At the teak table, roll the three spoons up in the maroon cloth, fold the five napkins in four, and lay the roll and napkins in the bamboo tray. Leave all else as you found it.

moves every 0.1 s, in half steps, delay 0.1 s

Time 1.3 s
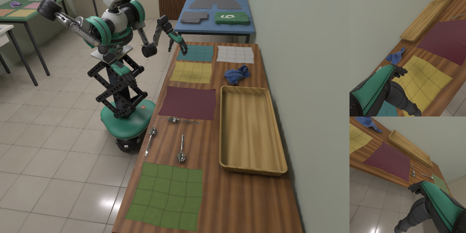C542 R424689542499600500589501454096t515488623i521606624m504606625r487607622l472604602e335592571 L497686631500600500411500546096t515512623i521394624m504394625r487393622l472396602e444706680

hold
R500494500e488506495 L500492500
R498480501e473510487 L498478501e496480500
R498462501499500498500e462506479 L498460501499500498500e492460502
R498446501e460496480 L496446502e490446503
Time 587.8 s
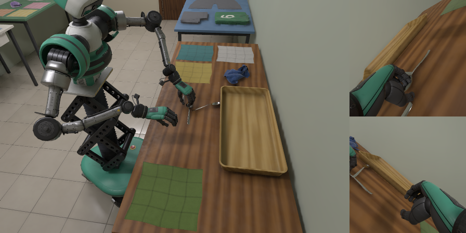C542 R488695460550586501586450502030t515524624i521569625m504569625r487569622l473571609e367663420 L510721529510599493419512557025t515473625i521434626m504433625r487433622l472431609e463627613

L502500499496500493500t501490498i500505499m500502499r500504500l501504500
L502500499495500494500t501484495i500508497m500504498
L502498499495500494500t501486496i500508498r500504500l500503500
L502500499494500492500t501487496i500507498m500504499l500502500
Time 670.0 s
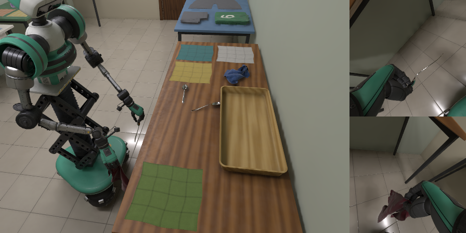C542 R406770459500599514554512416000t517546621i523556626m504551624r488549622l473587610e313687468 L426774554484598511405482526000t516457623i520444625m503446625r487443621l472448609e358686613

R518396495486472491500 L512430514493500490500i501519491m501506497r501502500l500501500
R517396493486470491500 L511430512493500490500i502520491
R520398494486470491500e485480449 L510432515494498489500t501476488m500507497
R519400493487472493500e490478447 L511432512495498491500
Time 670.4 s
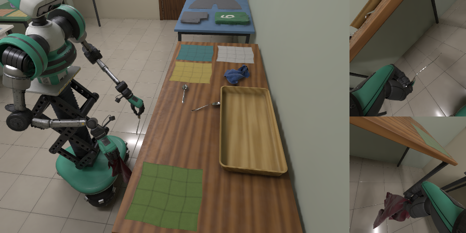C542 R410750458505600505570500428000t517546621i523556626m504551623r488549622l473587610e307684461 L428760556491599506404490526000t517456623i519444625m504446625r488443622l472449609e355683621

R518404495489474492500e492476450 L509436513495498491500t499475487i499519491r500503499
R515406494491474491500e493474452 L509438513494500492500t498478490i499517493m501505498
R514414497493476490500e494476454 L507444514494500492500t497482492i498513494m501504498r500502499
R512418496494478492500 L509446513495500494500t495483492i496510496
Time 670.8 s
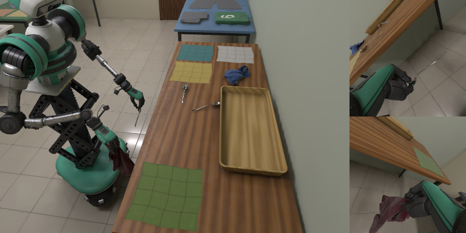C542 R413730457510599498582491443000t517546621i523557626m503551623r488549622l473587610e305679451 L430747559497600502403497526000t519457623i525445625m503446626r488443622l472449609e353679628

R512420496495478491500i496482492 L506448512495498494500i497512495r500501500
R512420496497478490500 L509448513495498494500e500478530
R510420497496478488500 L507450514494498492500
R509418495497476486500i501481492 L508448516494500492500i500514494
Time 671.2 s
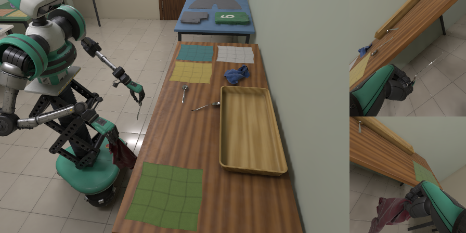C542 R416714457517599497589484457000t516546621i519557626m503551623r488549622l473587610e305674442 L432736561502600498403502525000t518457623i521444626m504446626r488443622l472449609e353676634

R509414495497476486500 L505448518494500492500
R511412494499476485500 L507444519494500492500
R511410494498474483500 L507446517494498492500
R511412494497474481500m501495498e489444454 L507446519492498493500i498512495r500503499
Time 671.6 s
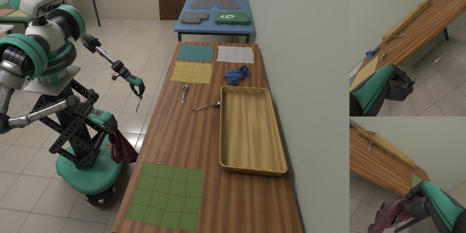C542 R418697456527596498593474473000t517546621i521557626m503550623r488549622l473587610e303666433 L433725565508599494403509524000t517458623i522445625m504446626r487443622l472449609e352671640

R509410495497474481500e489444458 L507444519492498493500
R511412494500474482500e490448467 L508444520492498493500
R511412492500474482500 L507446519493498490500
R511414492500474482500 L506448520493500490500
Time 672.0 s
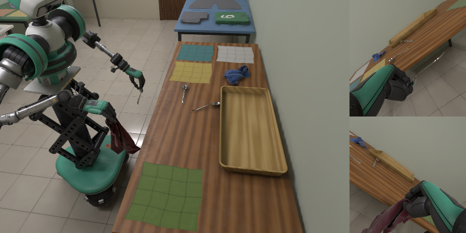C542 R421679456538592503592462491000t517546621i521557626m504550623r488549622l473587610e301655425 L435714568513598489404515522000t517457623i521445625m504446626r487443622l472449609e351665645

R508416494499476480500 L506450520492500493500
R507418496499476480500 L507450519492498493500
R505422497498478483500 L507454517492498493500t496483493i499513495m500505497r501503499e500464525
R507426496499478485500 L506456515495500494500
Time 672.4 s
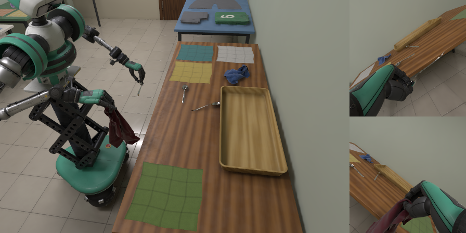C542 R423662455549587510587451507000t517546621i521557626m504550623r488549622l473587610e300647421 L436704572519597483405522521000t517457623i521445625m504446626r487443622l472449609e349658651

R507434496501480484500 L506460515495500494500
R507438496501480484500 L506462515495498494500
R504446495500484487500 L503468514495498496500
R504450495499486489500 L504470512495500496500
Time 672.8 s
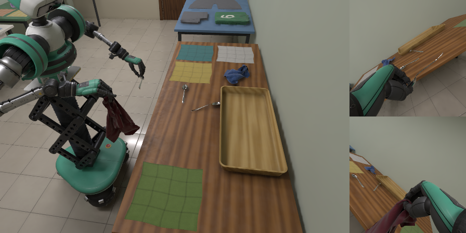C542 R425648455556581517579442520000t517546621i521557626m504550623r488549622l473587610e300642419 L438696575523595480406527519000t517457624i521445626m503446625r488444622l472449609e349651655

R505458497500488491500 L505476509495500496500
R505468497501490493500 L502482508
R502478499502492495500 L500486504
R502486499 L502490504499500498500t495483492m501504498r500502499
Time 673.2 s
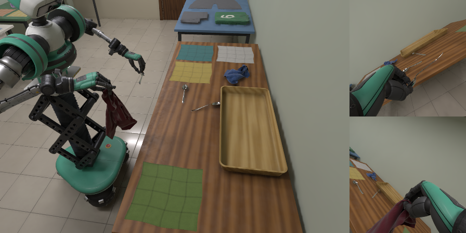C542 R426639455559578522573437527000t517546621i521557626m504550623r488549622l473587610e302641417 L438691577526594477406530518000t517457624i521445626m503446625r488444622l472449609e347648657

R500492500499498498500 L501496502
hold
hold
hold
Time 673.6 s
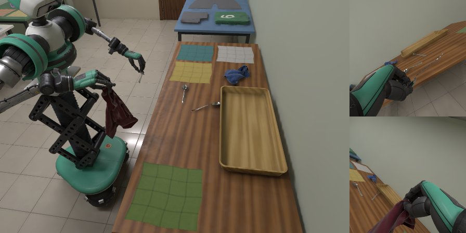C542 R426637455560577523571436528000t517546621i521557626m504550623r488549622l473587610e302641417 L439690577527594477407531518000t517457623i521445626m504446625r488443622l472449609e347647657

hold
hold
R498502501
L499498503
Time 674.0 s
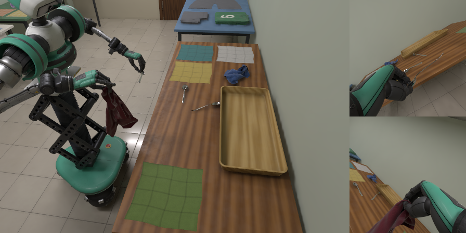C542 R426637455560577523571436528000t517546621i521557626m504550623r488549622l473587610e302641417 L439690577527594477407531518000t517457623i521445626m504446625r487443622l472449609e347647657

hold
hold
hold
hold
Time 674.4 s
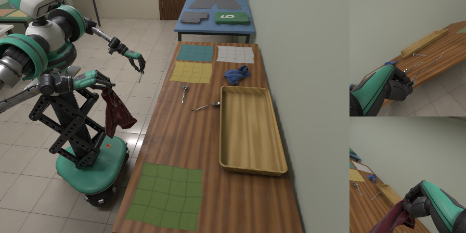C542 R426638455560577523571436528000t517546621i521557626m504550623r488549622l473587610e302641417 L439690577527594477407531518000t517457623i521445626m504446625r487443622l472449609e346647657

hold
R500498500
B505500500
B512500500
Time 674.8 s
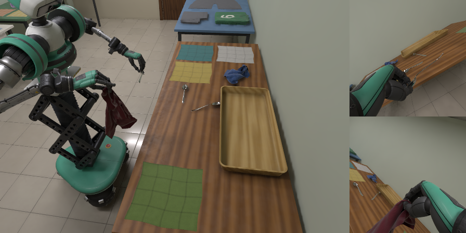C542 R426638455560577523571436528000t517546621i521557626m504550623r488549622l473587610e302641417 L439690577527594477407531518000t517457623i521445626m504446625r487443622l472449609e346647657

B520500500
B527500500
B534500500
B540500501
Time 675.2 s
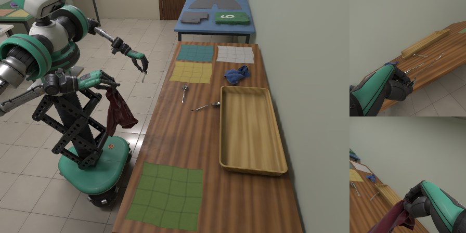C542 R432637454560577523571436528000t517546621i521557626m504550623r488549622l473587610e309641416 L445689576527593477407531518000t517457623i521445626m504446625r487443622l472449609e353647656

B544500501
L502500499t494483493 B547499501
B548499500
B548500500
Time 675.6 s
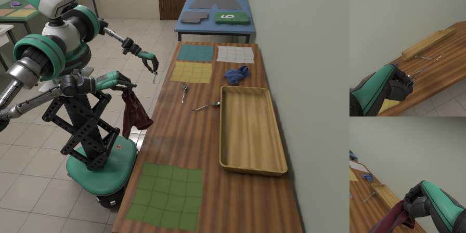C542 R450637451560577523571436528000t517546621i521557626m504550623r488549622l473587610e326641414 L462690574527593477407531517000t517457623i521445626m504446625r487443622l472449609e370647654

B546500500
B543500501
B539500501
B534500500
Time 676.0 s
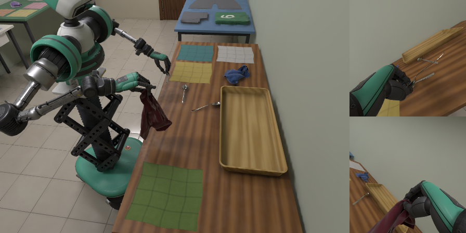C542 R469638449559577523571436528000t517546621i521557626m504550623r488549622l473587610e344641411 L481690571527594477406531517000t516458624i521445626m504446625r487443622l472449609e388647651

B527500500
B519500500
B511500500
hold
